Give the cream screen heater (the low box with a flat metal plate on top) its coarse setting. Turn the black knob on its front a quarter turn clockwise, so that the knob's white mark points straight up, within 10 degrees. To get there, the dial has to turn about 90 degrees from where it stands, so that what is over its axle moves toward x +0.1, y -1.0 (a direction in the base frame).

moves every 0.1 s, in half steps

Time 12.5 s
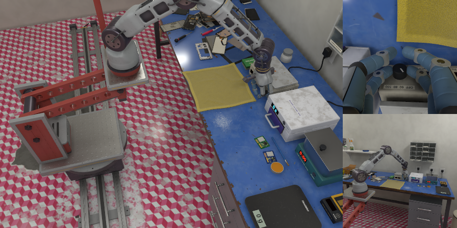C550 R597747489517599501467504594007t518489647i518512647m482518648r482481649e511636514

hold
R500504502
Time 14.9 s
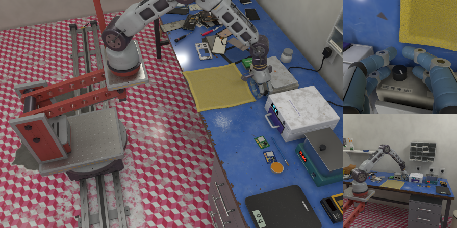C550 R597748489522596484468523592007t518488647i518512647m482529647r482476646e511633518

R500504502466500487500
R500502502466500485500
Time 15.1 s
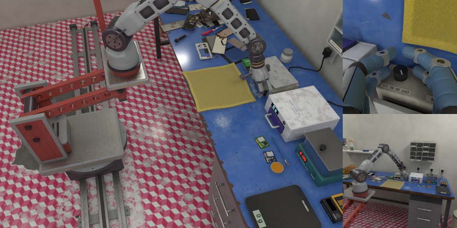C550 R597748489527593473469535589007t518488647i518512647m482529647r482475646e510632522

R500506502466498487500
R498504500464498488500
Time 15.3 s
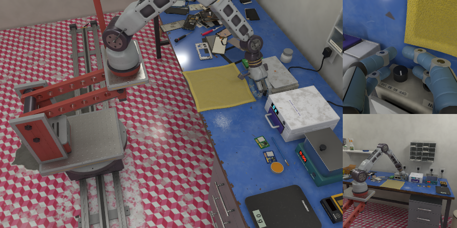C550 R597749489531588463470546584007t518488647i518512647m482529647r482475646e510631525

R500504500466500487500
R500500500473500488500
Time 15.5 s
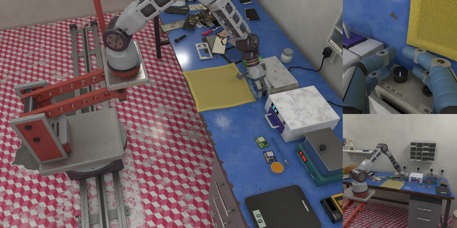C550 R597749489533583456472554579007t518488647i518512647m482529647r482475646e511631528

R502500500484500491500
R502500500491500496500
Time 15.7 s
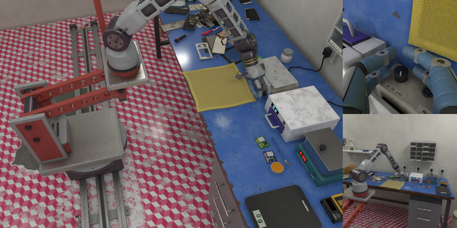C550 R597749488536579450474560575007t518488647i518512647m482529647r482475646e511632529

hold
hold
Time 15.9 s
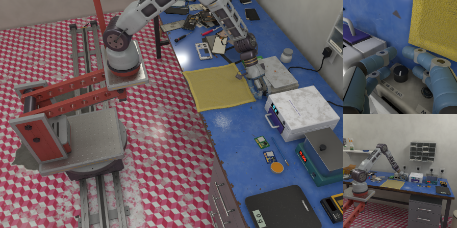C550 R597749488537578449474561575007t518488647i518512647m482529647r482475646e512632530

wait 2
Rm500497500r500503500
Rm500496501r500504501
Rr500504501
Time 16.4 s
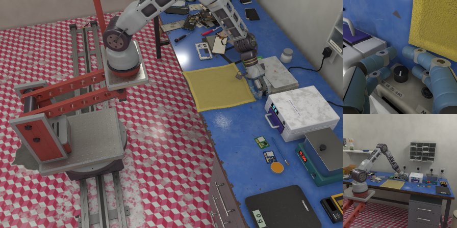C550 R597749488537578449474561575007t518488647i518512647m482527647r482477647e512632530

Rm500496501r500504501
Rm500495501r500505500
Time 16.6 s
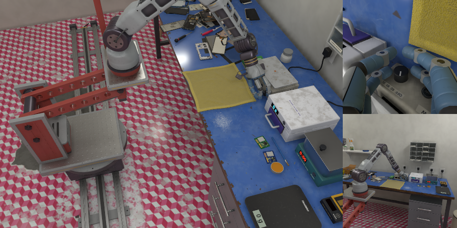C550 R597749488537578449474561575007t518488647i518512647m482526648r482479647e512632530

Rm500494500r500506500
Rm500494500r500506499
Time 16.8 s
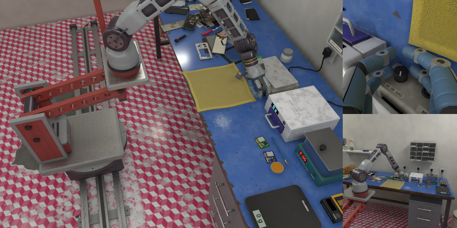C550 R597749488537578449474561575007t518488647i518512647m482522648r482482648e512632530

Rm500493499r500507499
Rm500493499r500507499
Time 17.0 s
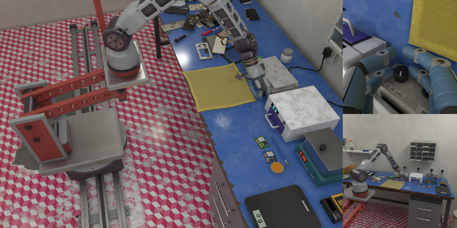C550 R597749488537578449474561575007t518488647i518512647m482521648r482483648e512632529

hold
hold
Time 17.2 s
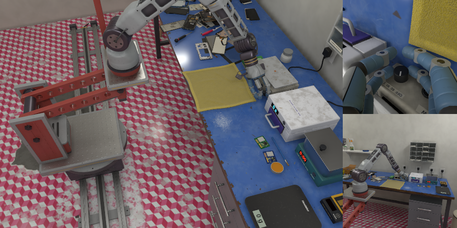C550 R597749488537578449474561575007t518489647i518512647m482521648r482483648e512632530

Rr500507498
R500500500502500501500
R500500498509500504500
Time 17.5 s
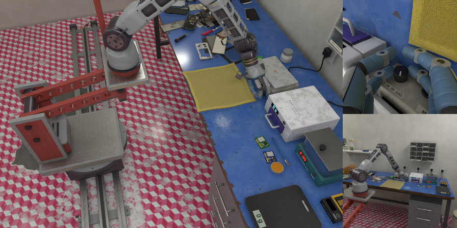C550 R597749488537578449474561575007t518489647i518512647m482520649r482483648e512632529

R500500498518500506500
R499500496525500509500
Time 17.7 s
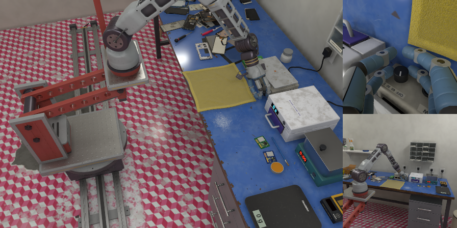C550 R597749488535582454472556578007t518489647i518512647m482520649r482483648e511631528

R501498496529500512500
R501498498531500511500
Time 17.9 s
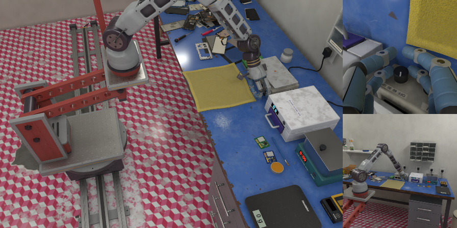C550 R597749488532587462471547583007t518489647i518512647m482520649r482483648e510631526

R501498498529500510500
R500498500518500506500
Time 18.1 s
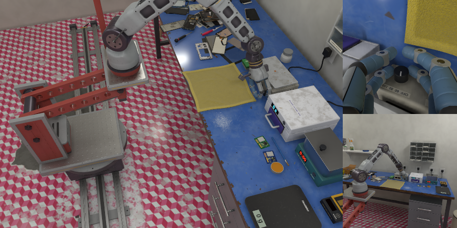C550 R597749488529591471469538587007t518489647i518512647m482521649r482483648e510632523

hold
R500500502
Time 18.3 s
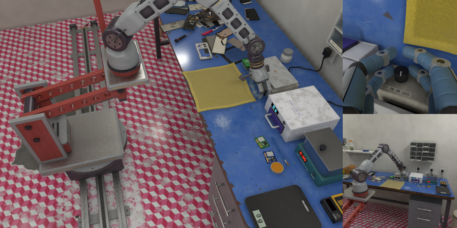C550 R597749488528592473469535588007t518489647i518512647m482521649r482483648e510632522

hold
hold
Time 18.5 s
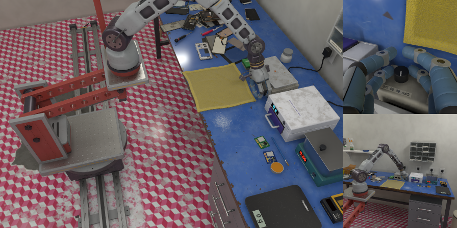C550 R597749488527592473469535588007t518489647i518512647m482521649r482483648e510632522

hold
R500500500507500503500
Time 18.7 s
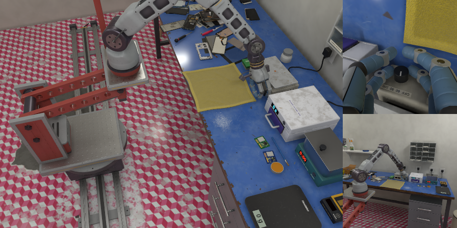C550 R597749488527592474469535589007t518489647i518512647m482520649r482483648e510632522

R500500500513500505500m500496499r500504499
R501498498520500506500m500497499
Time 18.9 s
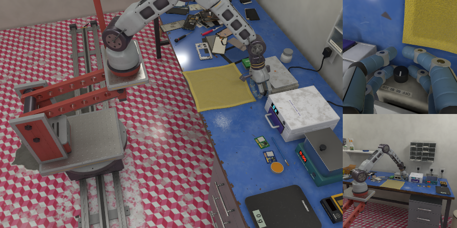C550 R597749488525594479468529590007t518489647i518512647m482520649r482483649e510632521

R501498498522500507500
R501498496522500507500
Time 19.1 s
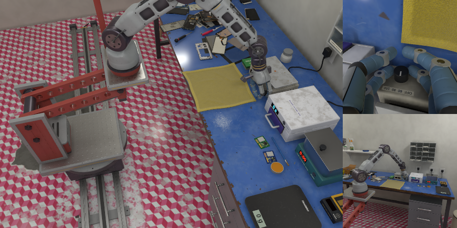C550 R597749488523596486468521592007t518489647i518512647m482521649r482483649e510633519

R501498498518500506500
R501498498513500503500
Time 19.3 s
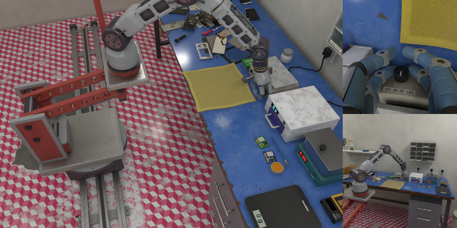C550 R597749488521597492468515593007t518489647i518512647m482521649r482483649e511634517

R502500500509500502500
hold
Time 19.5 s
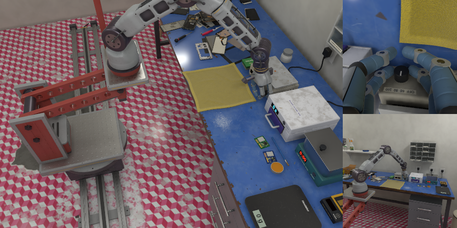C550 R598749488521598494467513594007t518489647i518512647m482521649r482483649e511635516

hold
R500498500
hold
hold
Rt500499500i500501500m500501500r500499500
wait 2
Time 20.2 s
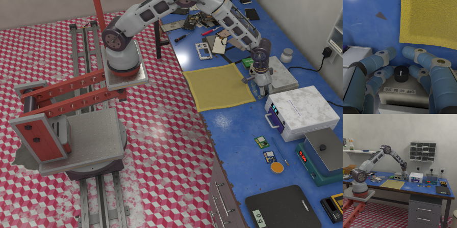C550 R598749488520598494467512594008t518488647i518512647m482522649r482482649e511635515

Rt500499500m500501500r500499500
Ri500501500
hold
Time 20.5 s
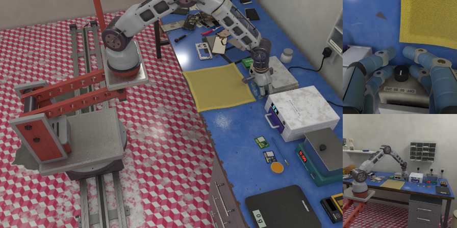C550 R598749488521598494467512594010t518487647i518513647m482523649r482481649e511635515

Rt500499500m500501500r500499500
hold
Ri500501500
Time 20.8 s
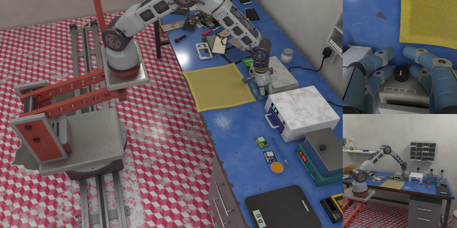C550 R598749488521598494467512594011t518487647i518513647m482523649r482481649e511635515

Rt500499500
Rm500501500r500499500
hold
Rt500499500i500501500
R498498500t500487500i500506499m500506498r500494498
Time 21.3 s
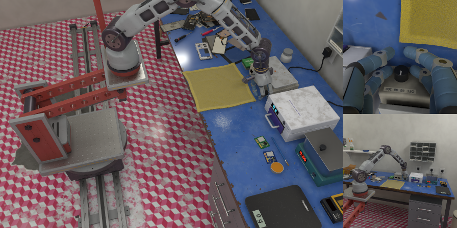C550 R598749488521598494467512594014t518485647i518514647m482525649r482480649e511635515

R496496499i500507499
R487488497t500487500i500507500r500494498
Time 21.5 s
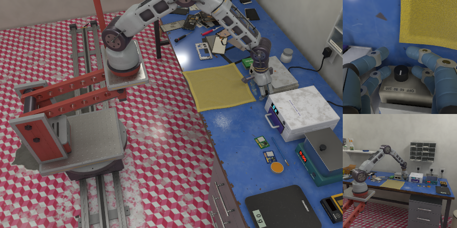C550 R597748488521598494467512594029t518474647i518519646m482529647r482476647e511635515

R474478494t500493500i500509501m500503499r500493499
R461460493i500509501r500494500
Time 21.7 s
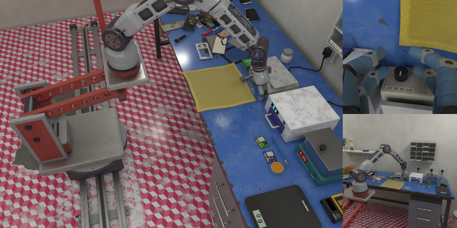C550 R594746487521598494467512594038t518470647i518523647m482530647r482472647e509633515

R451444493i500509500
R446430496r500498500
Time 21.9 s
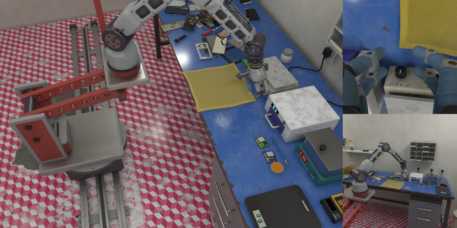C550 R589740487521598494467513594044t518469647i518529647m482531647r482470647e504628516

R444420499
R449420500
